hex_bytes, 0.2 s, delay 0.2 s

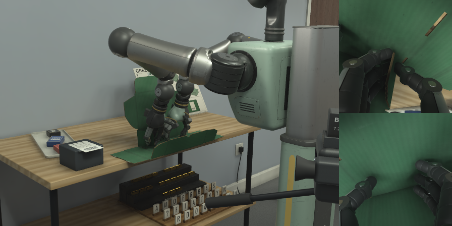R 26 519 1807, -18 97 16, -84 -7 -53, 60, tips 0 -40 145, 23 39 147, 0 38 147, -23 38 147. L -79 512 1709, -27 94 22, -41 9 -91, 0, tips 0 5 143, 23 -13 147, 0 -10 147, -23 -9 147. Base. Camera 1302, 0 22 97, 100 -1 0

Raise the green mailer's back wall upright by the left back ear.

800800800800800800A4B80080080080080080080080080080080080080D80482B7FE7F97F1FFF80080080080080F7FF800800800800800800800800800
